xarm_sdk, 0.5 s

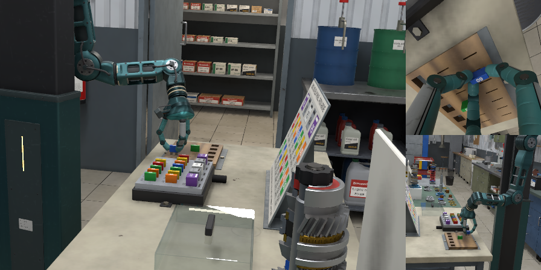R 156 -324 47, 0 -1 -100, 75 67 0, 18, tips 0 -10 152, 26 15 152, -11 6 153. Base. Camera -1278 -896 480, 92 31 -25, 33 -94 5
arm.set_servo_cartesian([155.8, -323.9, 47.5, -179.8, 0.2, 131.8])
arm.set_gripper_position(104)
arm.move_thumb(0.0, -10.0, 152.2)
arm.move_index(25.8, 14.9, 152.0)
arm.move_middle(-10.6, 6.1, 153.0)
base.move(0.0, 0.0, 0.0)

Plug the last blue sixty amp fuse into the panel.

arm.set_servo_cartesian([112.8, -333.0, 105.2, -179.8, 0.2, 131.8])
arm.set_gripper_position(17)
arm.move_thumb(0.0, 7.3, 142.6)
arm.move_index(4.3, 2.9, 142.0)
arm.move_middle(13.9, -8.9, 135.5)
base.move(0.0, 0.1, 0.0)
